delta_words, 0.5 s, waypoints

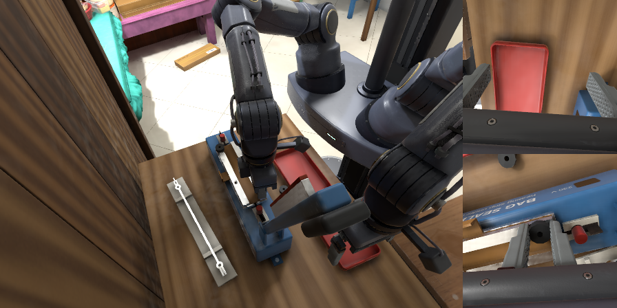R 12 563 363, 0 100 0, 17 0 -99, 22. L 194 541 206, 0 100 0, -94 0 -35, 110. Base. Camera 666, -8 76 64, 99 10 0

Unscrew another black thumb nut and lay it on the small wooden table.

R left 1 ccw 47 open 11 L right 0 B500500500
